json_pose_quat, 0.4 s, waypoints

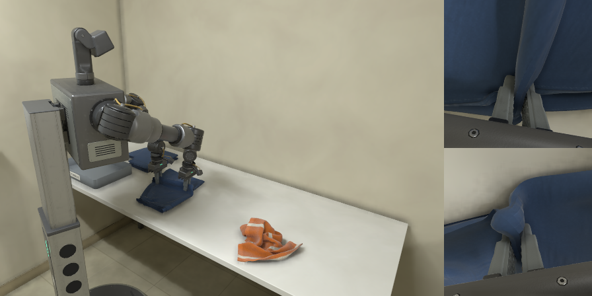R 511 43 27, -5 10 -99, -91 -41 0, 9. L 430 210 17, 1 -3 -100, -90 -43 1, 11. Base. Camera -267 -1270 850, 57 74 -36, 80 -60 4
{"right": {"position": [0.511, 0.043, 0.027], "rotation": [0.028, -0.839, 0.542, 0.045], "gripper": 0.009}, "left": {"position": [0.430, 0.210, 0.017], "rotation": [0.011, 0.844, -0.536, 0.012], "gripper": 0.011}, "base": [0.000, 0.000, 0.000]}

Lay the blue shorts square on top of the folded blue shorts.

{"right": {"position": [0.511, 0.043, 0.033], "rotation": [0.026, -0.839, 0.543, 0.042], "gripper": 0.005}, "left": {"position": [0.431, 0.212, 0.025], "rotation": [0.009, 0.843, -0.537, 0.010], "gripper": 0.006}, "base": [0.000, 0.000, 0.001]}
